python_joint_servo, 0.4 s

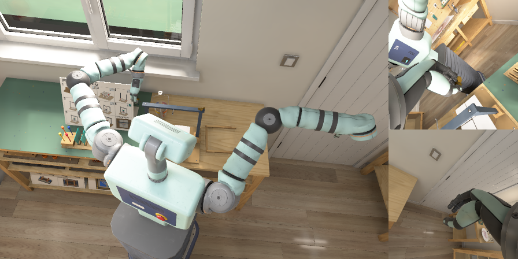R joints 121 29 102 76 -52 -106 -39, 448 -548 615, 1 0 -100, 99 -12 1, 22, tips 12 22 104, 20 56 105, 5 57 105. L joints 83 77 -82 93 -99 135 4, 371 326 410, -1 0 -100, 94 33 -1, 6, tips 13 -29 104, 20 -48 105, 5 -48 105. Torso joints 411. Base. Camera -322 -206 1486, 52 16 -84, 40 -91 7
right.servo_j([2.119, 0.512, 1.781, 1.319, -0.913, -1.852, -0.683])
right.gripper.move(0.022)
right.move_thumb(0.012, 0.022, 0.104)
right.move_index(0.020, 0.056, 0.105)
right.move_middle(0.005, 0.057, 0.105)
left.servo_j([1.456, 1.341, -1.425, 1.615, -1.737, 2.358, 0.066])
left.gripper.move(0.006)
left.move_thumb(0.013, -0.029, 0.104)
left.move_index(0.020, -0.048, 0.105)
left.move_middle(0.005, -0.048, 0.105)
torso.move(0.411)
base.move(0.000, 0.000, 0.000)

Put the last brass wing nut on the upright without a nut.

right.servo_j([2.123, 0.511, 1.779, 1.325, -0.913, -1.855, -0.686])
right.move_thumb(0.013, 0.022, 0.104)
right.move_middle(0.006, 0.057, 0.105)
left.servo_j([1.414, 1.128, -1.446, 1.392, -1.766, 2.287, 0.046])
left.gripper.move(0.000)
left.move_thumb(0.014, -0.042, 0.100)
left.move_index(0.019, -0.041, 0.102)
left.move_middle(0.004, -0.043, 0.102)
